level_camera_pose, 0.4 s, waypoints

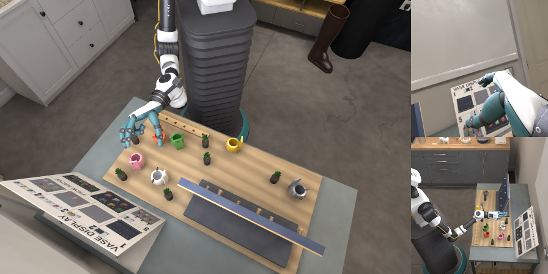R -189 630 347, 9 39 -92, -84 -47 -28, 86, tips 15 -4 124, 23 97 126, 7 97 125, -10 40 66, -21 39 59. Base. Camera 914, -1 86 50, 100 1 0
R453658337509539408416453472086t500500500i500500500m500500500r500500500l500500500 B500500500

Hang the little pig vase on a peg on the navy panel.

R452661339518556419445438445086
